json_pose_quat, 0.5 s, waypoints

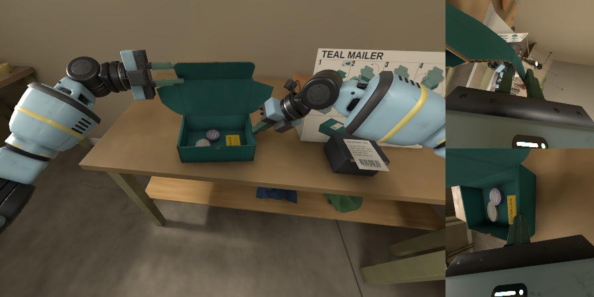R 617 -106 91, 28 52 -80, 22 -85 -48, 0. L 663 117 248, 19 -98 -3, 25 2 97, 25. Base. Head 0 48. Camera 224 0 437, 67 0 -74, 0 -100 0
{"right": {"position": [0.617, -0.106, 0.091], "rotation": [0.264, -0.947, -0.070, -0.168], "gripper": 0.000}, "left": {"position": [0.663, 0.117, 0.248], "rotation": [0.696, 0.700, 0.159, -0.020], "gripper": 0.025}, "base": [0.000, 0.000, 0.000], "head": [0.001, 0.836]}

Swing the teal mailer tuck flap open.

{"right": {"position": [0.616, -0.105, 0.084], "rotation": [0.261, -0.949, -0.070, -0.162], "gripper": 0.003}, "left": {"position": [0.672, 0.118, 0.207], "rotation": [0.688, 0.654, -0.144, 0.280], "gripper": 0.018}}
